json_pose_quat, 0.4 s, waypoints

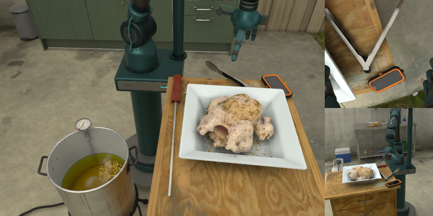R 223 419 1025, -1 -3 -100, -95 31 0, 126, tips 0 -86 138, 35 85 140, 12 84 141, -12 84 141, -35 84 141. Camera 1135 250 1534, -73 -10 -67, -11 99 -3
{"arm": {"position": [0.223, 0.419, 1.025], "rotation": [0.014, 0.586, -0.810, 0.009], "gripper": 0.126, "thumb": [0.000, -0.086, 0.138], "index": [0.035, 0.085, 0.140], "middle": [0.012, 0.084, 0.141], "ring": [-0.012, 0.084, 0.141], "little": [-0.035, 0.084, 0.141]}}

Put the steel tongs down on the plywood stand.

{"done": true}
